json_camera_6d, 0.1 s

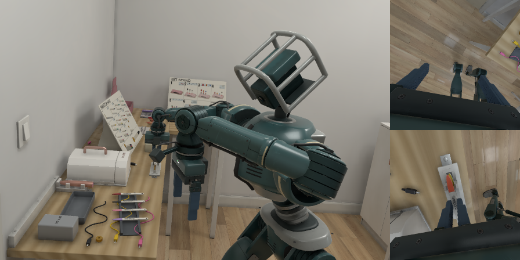R -182 129 1841, -9 96 28, 100 8 5, 11. L -25 176 950, -9 96 28, -32 -29 90, 110. Base. Camera 712, 9 -96 -28
{"right": {"position": [-0.182, 0.129, 1.841], "rotation": [-0.031, -0.281, 0.959, 0.996, 0.076, 0.054], "gripper": 0.011}, "left": {"position": [-0.025, 0.176, 0.950], "rotation": [-0.943, 0.012, -0.333, -0.322, -0.290, 0.901], "gripper": 0.110}, "base": [0.000, 0.000, 0.000]}

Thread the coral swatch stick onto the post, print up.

{"right": {"position": [-0.182, 0.131, 1.841], "rotation": [-0.031, -0.281, 0.959, 0.996, 0.076, 0.055], "gripper": 0.000}, "left": {"position": [-0.025, 0.176, 0.950], "rotation": [-0.943, 0.012, -0.333, -0.322, -0.290, 0.901], "gripper": 0.110}, "base": [0.000, 0.000, 0.000]}
